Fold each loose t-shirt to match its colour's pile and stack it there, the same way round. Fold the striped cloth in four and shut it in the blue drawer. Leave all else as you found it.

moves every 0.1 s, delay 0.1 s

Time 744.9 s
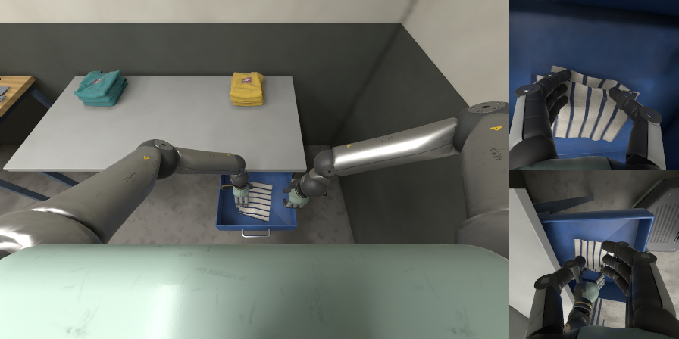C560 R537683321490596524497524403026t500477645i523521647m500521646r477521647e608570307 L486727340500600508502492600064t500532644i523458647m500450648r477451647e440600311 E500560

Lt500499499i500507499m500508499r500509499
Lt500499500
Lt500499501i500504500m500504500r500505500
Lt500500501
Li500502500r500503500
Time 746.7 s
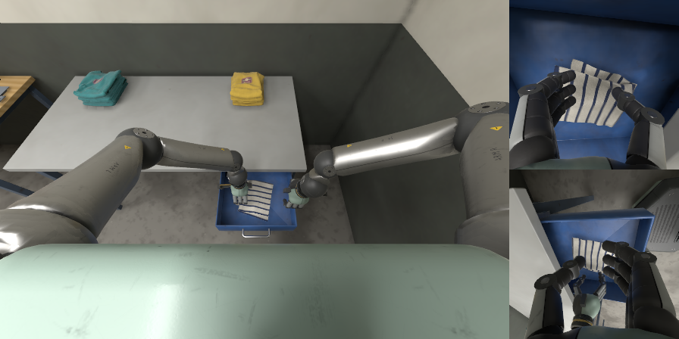C560 R537683320490596524497524403026t500477645i523521647m500521646r477521647e608570306 L485714336501600510502490600056t500538645i523464646m500464646r477463646e429592315 E500560

L494478489500500499500t500502500i500498500m500498500r500498500
L492478489t500505500i500496500m500495500r500496500
L490478490500500498500t500502500i500499500m500498500r500498500
L488477490501500498500t500505500i500496500m500496500r500496500
L486478490501500498500t500502500i500499500m500499500r500499500
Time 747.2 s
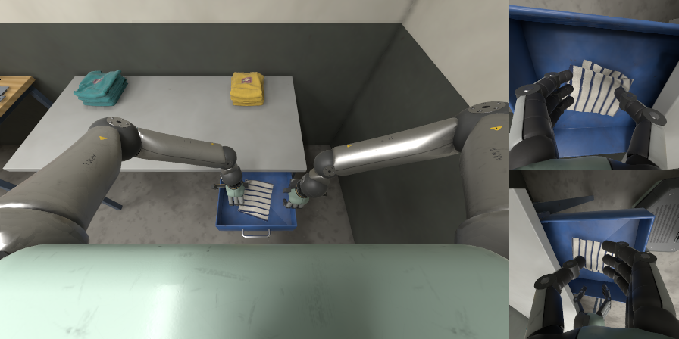C560 R537683320489596524497524403026t500477645i523521647m500521646r477521647e608570306 L481702331503599510502490599064t500541645i523460646m500460646r477460646e418585315 E500560

L484478490500500498500t500505500i500495500m500496500r500496500e477484498
L483478491500500498500t500501500i500499500m500499500r500499500e476483497
L483479491500500498500t500504500i500496500m500496500r500496500e476485495
L483480492500500498500t500501500i500499500m500499500r500499500e476487493
L483482493t500504500i500496500m500496500r500495500e478487493
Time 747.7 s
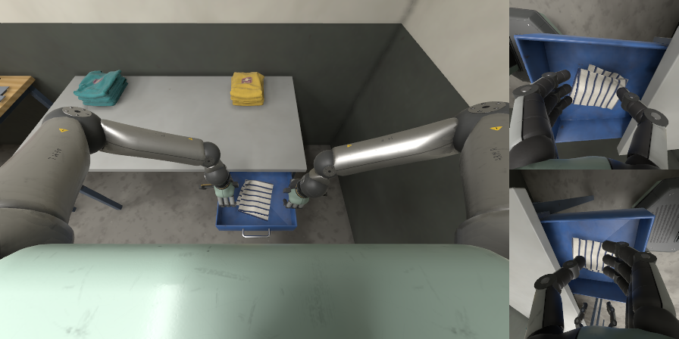C560 R537683320490596524497524403026t500477645i523521647m500521646r477521647e608570306 L472691326507599511501489599072t500546645i523456646m500456646r477456646e404576313 E500560

L484483494501500499500t500501500i500499500m500499500r500499500e480487493
R500499499 L484484494501500499500t500504500i500496500m500496500r500496500
L484484495501500499500t500501500i500499500m500499500r500499500
L484485495501501499500t500504500i500496500m500496500r500496500
L484487496501501499500t500501500i500499500m500499500r500499500
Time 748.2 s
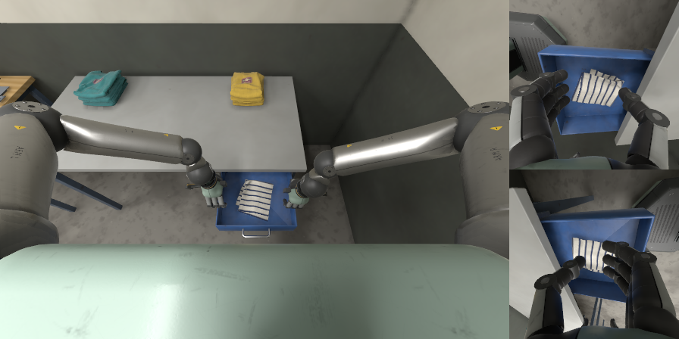C560 R537683320490596524497524403026t500477645i523521647m500521646r477521647e608570306 L463682324509599513501487599077t500548645i523453646m500453646r477453646e393570308 E500560

L485489496501500499500t500504500i500496500m500496500r500496500
L486489497t500501500i500499500m500499500r500499500
L487490497t500504500i500496500m500496500r500496500
L489492497500500499500t500507500i500494500m500494500r500494500
L494495498t500510500i500491500m500491500r500491500
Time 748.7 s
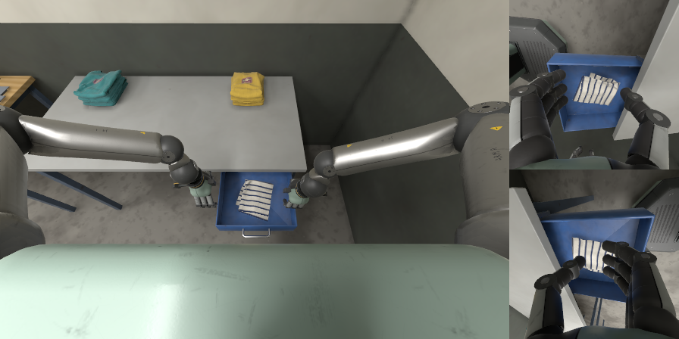C560 R537683320490596524497524403026t500477645i523521647m500521646r477521647e608570306 L456676322510598514502486599085t500552645i523449646m500449647r477449647e384566302 E500560

Lt500510500i500489500m500489500r500489500
Lt500511500i500489500m500489500r500489500
Lt500510500i500491500m500491500r500491500
hold
Lt500504500
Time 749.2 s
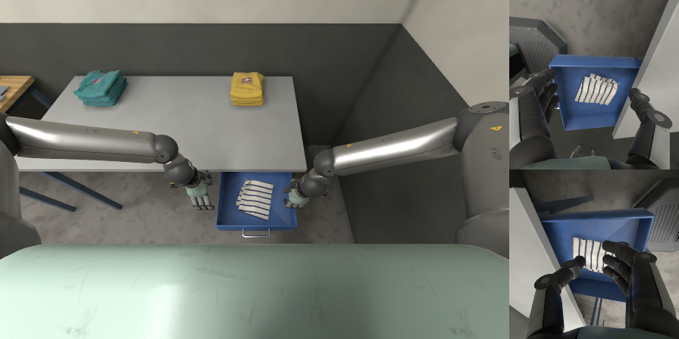C560 R537683320490596524497524403026t500477645i523521647m500521646r477521647e608570306 L455676322511598514501486599115t500566645i523433646m500433647r477433647e383565301 E500560

Lm500499500
hold
R499499495 Lt500501500
R497500488501501500500
R495500483502501499500t500501500i500499500m500499500r500499500
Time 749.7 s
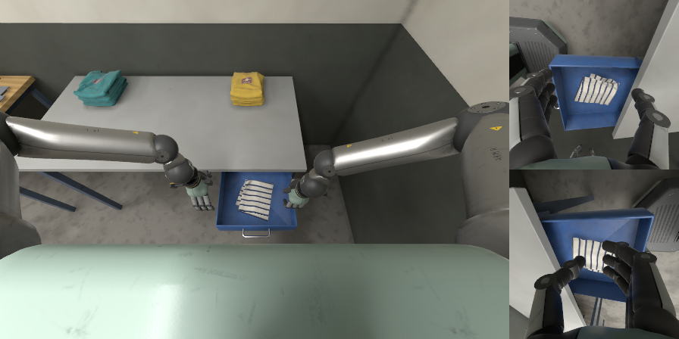C560 R537683319490596525497525403026t500477645i523521647m500521646r477521647e608571306 L455676322511598514501486599120t500569645i523432646m500432647r477432647e383565301 E500560

R493500480503500499500
R492500479m500501500
R492500478502500499500t500505499i500498500m500499500r500498500
R491501477503500499500t500502500i500499500
R491502477503501499500m500499500
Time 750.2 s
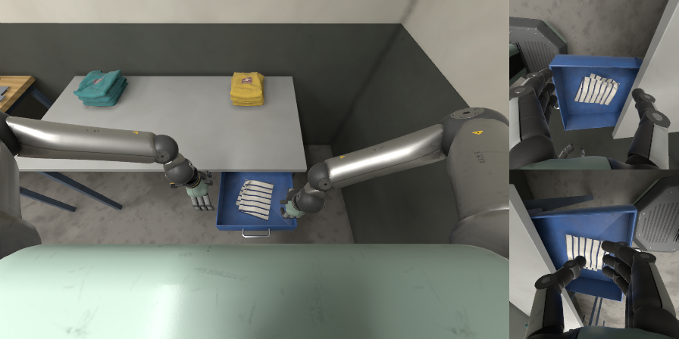C560 R533683309491595529497529404023t500480645i523519646m500520646r477519647e603577308 L455676322511598514501486599120t500570645i523432646m500432647r477432647e383565301 E500560

R490503476503501499500t500505498i500498499m500498499r500497499e479515507
R489503476503500499500t500501500i500498500m500498500r500498500e476517506
R489503475503500499500t500501500i500499500m500500501r500499500e473521504
R488504476503501499500t500504499i500498500m500499500r500498500
R488505478503501499500t500502500i500498500m500498500 L500499499
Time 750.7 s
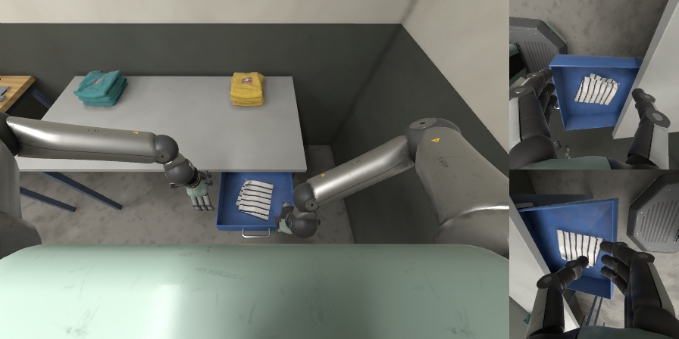C560 R527685296493594534497534406019t500482645i523518646m500519647r477517647e589588311 L455676322511598514501486599120t500570645i523432646m500432647r477432647e383566301 E500560

R487505479504500499500t500500501i500501500m500499500r500499500e460530498
R487506480504500499500t500504498i500498499m500497499r500497499e450524500
R486508482t500500501i500499500m500499500r500499500e434505507
R486509483502501499500t500502500i500496500m500496500r500497500e419490511
R486513484503501498500t500502501i500497501e415489502
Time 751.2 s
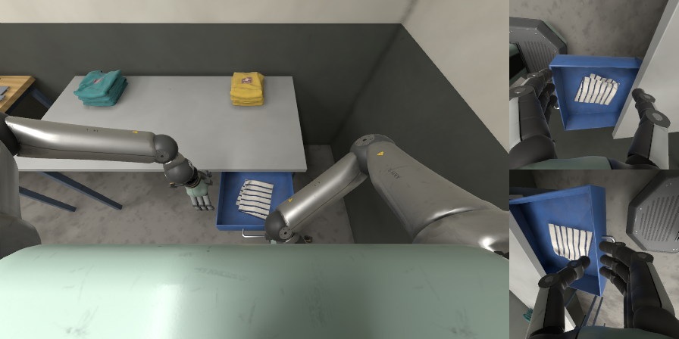C560 R520689286494592539497539408014t500485644i523516646m500516646r477514646e558595313 L455675323511598514501486599120t500570645i523432646m500432647r477432647e383565302 E500560

R484517482503501498500t500503500i500496500m500496500r500497500e422497488
R484520481503501498500i500496500m500496500r500497500e440506481
R484523482503501498500t500504498i500498499m500498499e458514478
R486524486503501498500t500500501i500500501m500500501r500500501e478519480
R487524489t500503501i500498501m500497501r500497501e492521480
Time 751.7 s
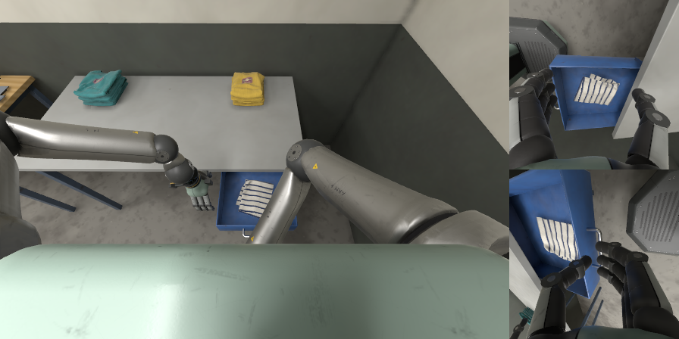C560 R511700277498589545497545411005t500488644i523511646m500511646r477511646e529600304 L455676323511598514501486599120t500570645i523432646m500432647r477432647e384565302 E500560

R490523493502500499500t500503501i500496501m500496501r500495500e501520485
R491522497502500499500t500505500i500494500m500494500r500494500e507519488
R493521499502500499500t500502499i500498499m500498499r500498499e511517491
R494521500t500508497i500495498m500495498r500495498e512514493
R496521500501500500500t500516492i500491496m500491496r500491496e511511494
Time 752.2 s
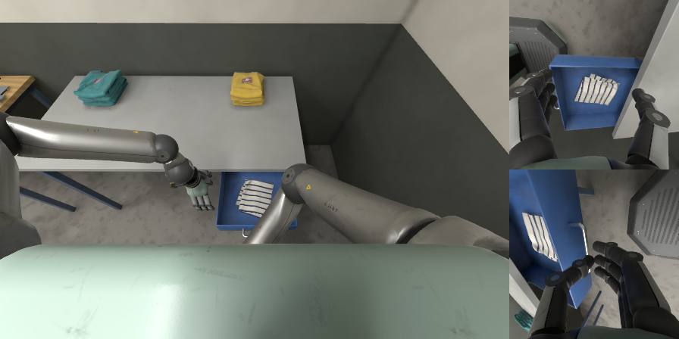C560 R505713275501588548498548412000t500492645i523507647m500508647r477506647e532611296 L455675323511598514501486599120t500570645i523432646m500432647r477432647e384566302 E500560

R497520500501500500500t500520489i500489495m500488495r500489495e509510494
R497519501501500500500t500512494i500496498m500491496r500495498e507508495
R497518502t500504498i500502501m500493497r500502501e506506496
R498516502501500500500t500497501i500507503m500496499r500507503e506505497
R500515501t500497501r500506503e505505497
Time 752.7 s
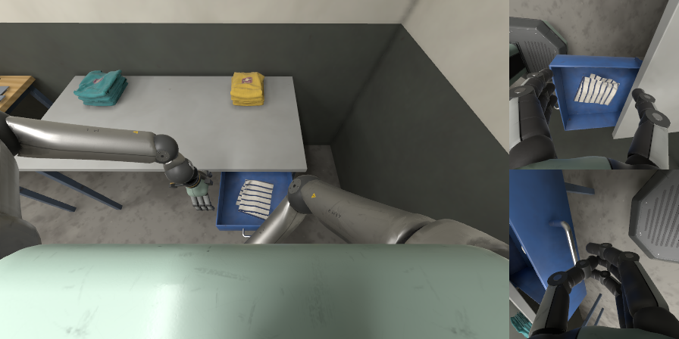C560 R503724277501587550498550413000t500497643i523500644m500510647r477499644e536616292 L455675323511598514501486599120t500570645i523432646m500432647r477432647e384565302 E500560

R500510501e503502499
hold
hold
hold
R501499502
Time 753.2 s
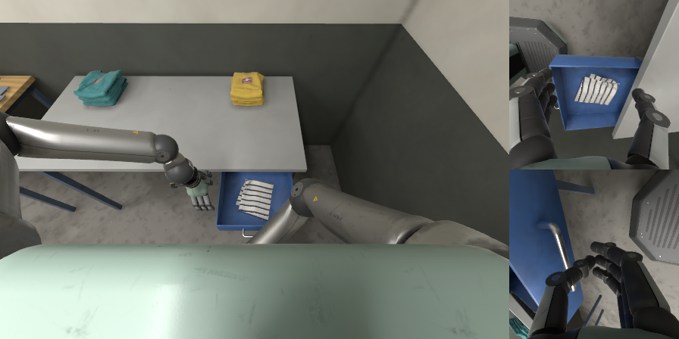C560 R503727277501586550498550414000t500493644i523504645m500508647r477503646e537617292 L455676323511598514501486599120t500570645i523432646m500432647r477432647e384565302 E500560

R501499506e505497505
R501500509m500497499e507497506
R501500510e506497507
R501499511e506496507
R501499511t500502500m500496499e506495507
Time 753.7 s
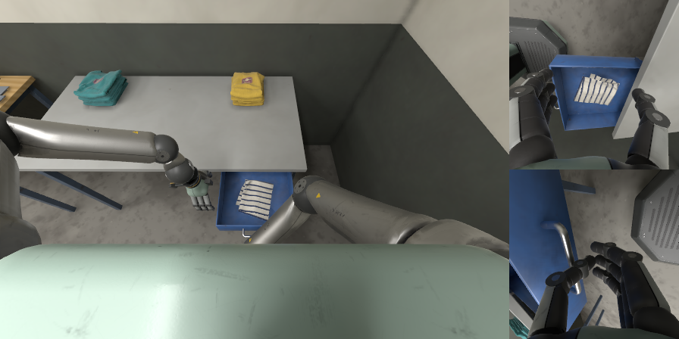C560 R503727281501587550498550413000t500494644i523504645m500508647r477503646e540615294 L455675323511598514501486599120t500570645i523432646m500432647r477432647e384565302 E500560

R501499514t500501500m500496499e505494508
R502500515e506494508
R502500516m500496498e508495508
R502500517t500499500e510496507
R502500517500500500500e512496507
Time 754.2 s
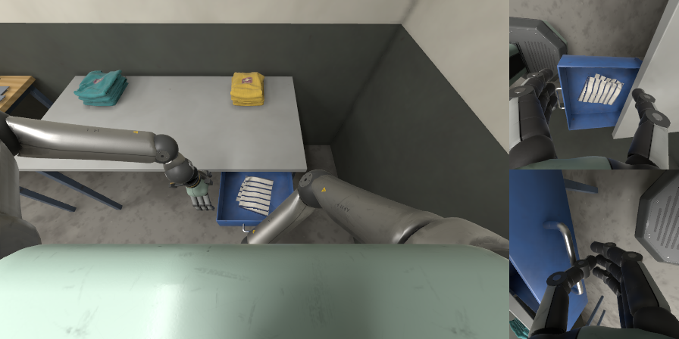C560 R503727288501587550498550414000t500495644i523504645m500509648r477503646e544614298 L455675323511598514501486599120t500570645i523432646m500432647r477432647e384565302 E500560

R502500517e512496506
R502500518e512496506
R502500519e512496506
R502500520e512496506
R502500519e512497505
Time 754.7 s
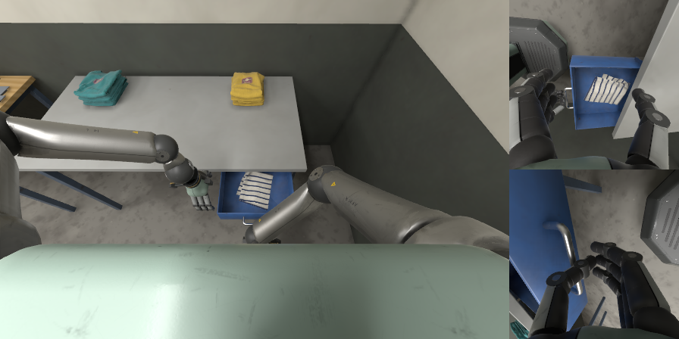C560 R503727297501587550498550413000t500495644i523504645m500509647r477503646e550612300 L455676323511598514501486599120t500570645i523432646m500432647r477432647e384566302 E500560

R502500519e512497504
R502500519e511497504
R502500520m500497499e512497504
R503500520e511498503
R503500521e507496504
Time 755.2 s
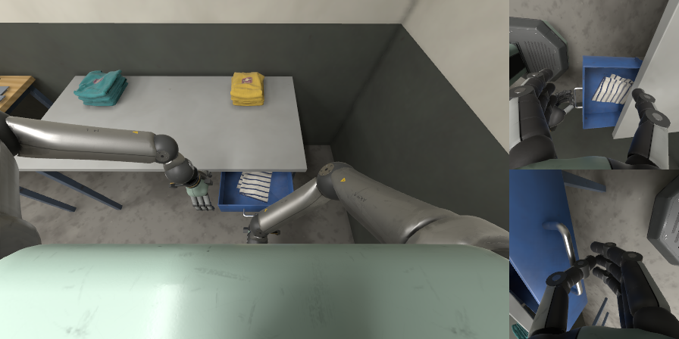C560 R503727306501587550498550413000t500495644i523504645m500509647r477503646e556612301 L455675323511598514501486599120t500570645i523432646m500432647r477432647e384565302 E500560

R503500521
R502499520e505496504
R502499520e508498501
R502500519e505498502
R502500519
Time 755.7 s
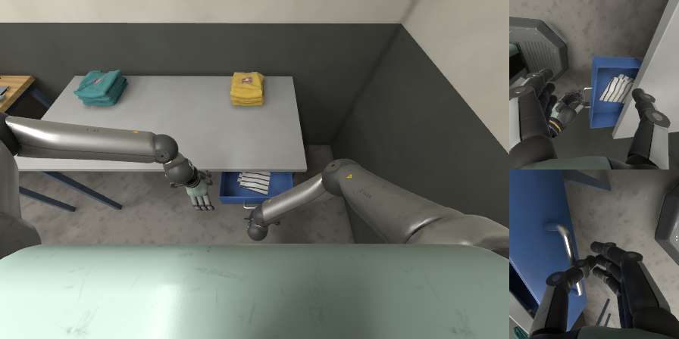C560 R503727317501587550498550413000t500495643i523504645m500509647r477503646e559610303 L455676323511598514501486599120t500570645i523432646m500432647r477432647e384566302 E500560

R502500519
R502499519
R502499518e504498501
R503500518e507501499
R503500517e504500500
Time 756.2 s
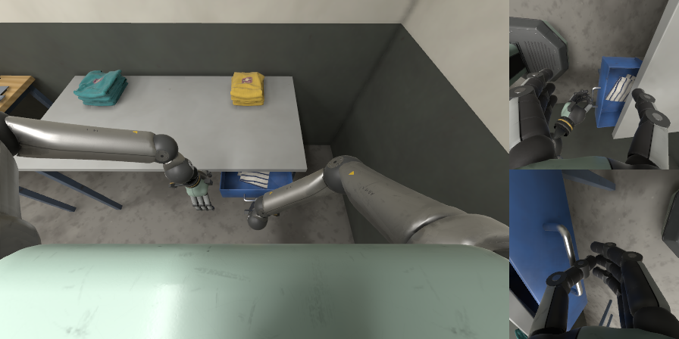C560 R504727326501587550498550413000t500495643i523504645m500509647r477503646e560609303 L455675323511598514501486599120t500570645i523432646m500432647r477432647e384565301 E500560

R503500516
R502499516500500500500
R502499516
R502499515
R502499513
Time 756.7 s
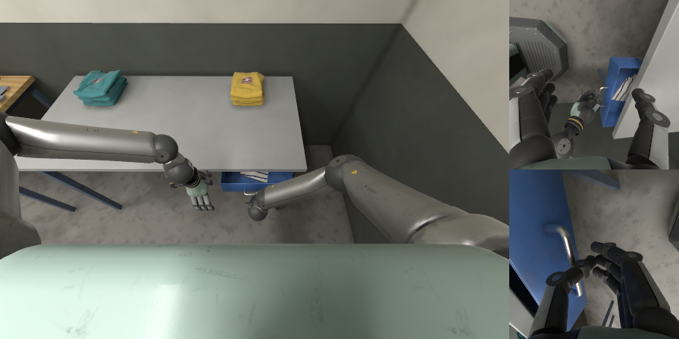C560 R504727334501587550498550413000t500495643i523504645m500509647r477503646e560608304 L455675323511598514501486599120t500570645i523432646m500432647r477432647e384565302 E500560

R502499512
R502500512
R502500511
R502499510
hold
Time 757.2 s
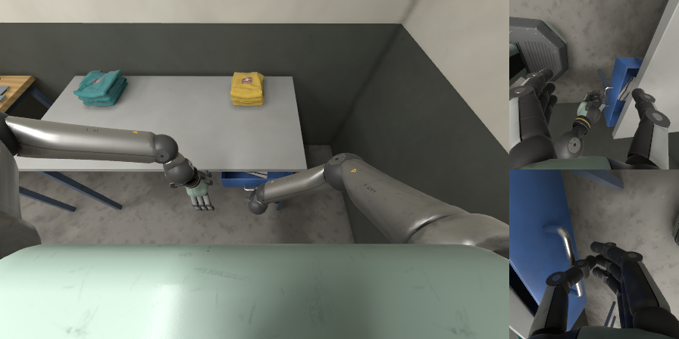C560 R504727339501587550498550413000t500495644i523504645m500509647r477503646e559607305 L455675323511598514501486599120t500570645i523432646m500432647r477432647e384565302 E500560

hold
hold
R501500502
R501500503
R501500504
R501500505
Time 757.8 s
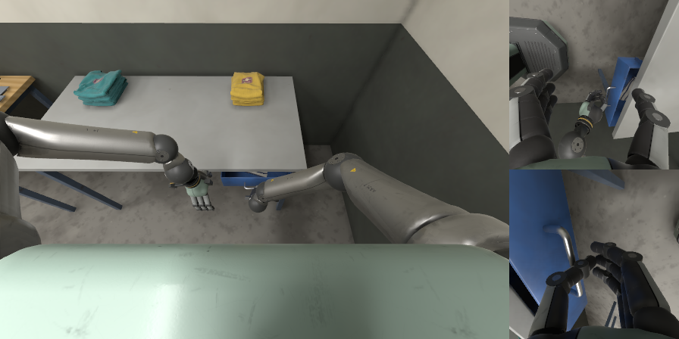C560 R504727341501586550498550414000t500495644i523504645m500509647r477503646e558607305 L455675323511598514501486599120t500570645i523432646m500432647r477432647e384565302 E500560

R502499505
R502499505
R502499505
R502499505
R502499505
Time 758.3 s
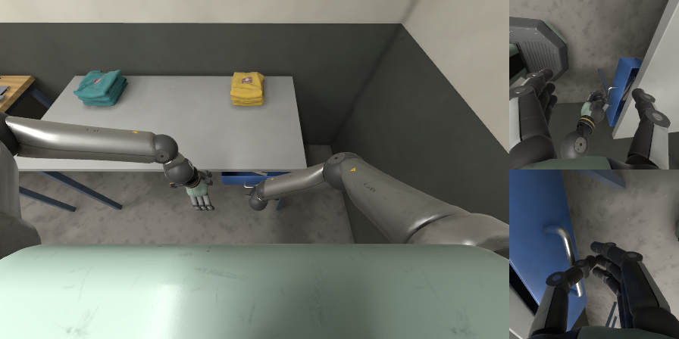C560 R504727342501587550498550413000t500495644i523504645m500509647r477503646e558607305 L455675322511598514501486599120t500570645i523432646m500432647r477432647e384565301 E500560

R502500506
R502500506
R502499505
R501499505
R502499506
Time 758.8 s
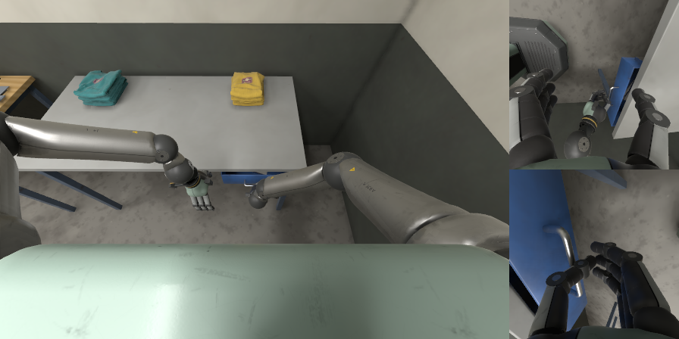C560 R504727344501587550498550413000t500495643i523504645m500509647r477503646e558607305 L455675322511598514501486599120t500570645i523432646m500432647r477432647e384565302 E500560

R502499505
R502499505
R502499505
R502499505
R502499505
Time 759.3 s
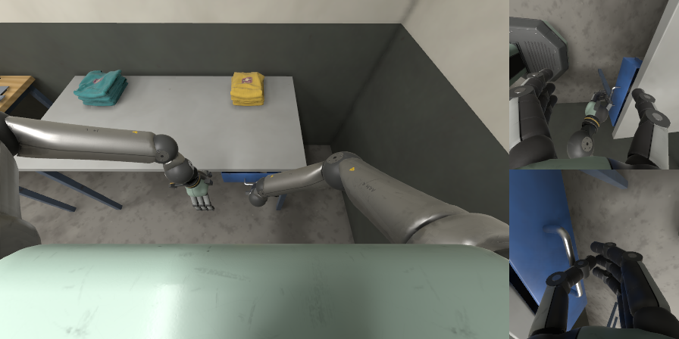C560 R504727346501587550498550413000t500495643i523504645m500509647r477503646e557607305 L455675322511598514501486599120t500570645i523432646m500432647r477432647e384565301 E500560

R502499506
R502499506
R502499505
R502499505
R502499505
